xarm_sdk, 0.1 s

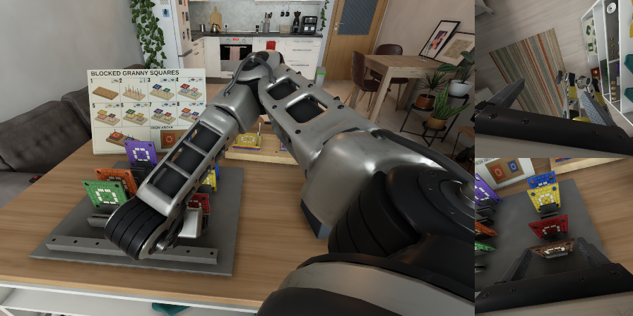R 380 -270 67, 37 -60 -71, -86 -52 0, 90. L 290 330 241, 0 0 -100, 0 -100 0, 110. Base. Head -53 34. Camera 93 -71 448, 49 -66 -56, -80 -60 0
right.set_servo_cartesian([380.2, -270.4, 66.7, 179.9, -45.0, -58.7])
right.set_gripper_position(695)
left.set_servo_cartesian([290.0, 329.8, 240.8, -180.0, -0.1, 0.1])
left.set_gripper_position(850)
base.move(0.0, 0.0, 0.0)
head.move(-53.4, 34.1)

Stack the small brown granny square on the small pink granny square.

right.set_gripper_position(386)
left.set_servo_cartesian([290.3, 329.6, 240.8, -180.0, -0.1, 0.0])
head.move(-53.3, 34.1)
